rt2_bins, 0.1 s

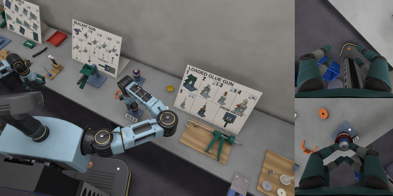R 400 -249 120, 0 0 -100, -88 -47 0, 18, tips 18 -17 130, 19 18 131, -19 7 127, -19 -6 127. L 421 328 191, 0 0 -100, 34 -94 0, 59, tips 19 37 131, 19 -38 131, -19 -37 131, -19 37 131. Base. Camera -160 -485 1180, 50 12 -86, 15 -99 -5

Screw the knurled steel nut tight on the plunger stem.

0 131 128 128 128 128 85 247 128 128 128 128 128 128 128 128 128 128 128 128 128 128 128 128 128 128 122 128 128 128 128 128 128 128 128 128 128 128 128 128 128 128
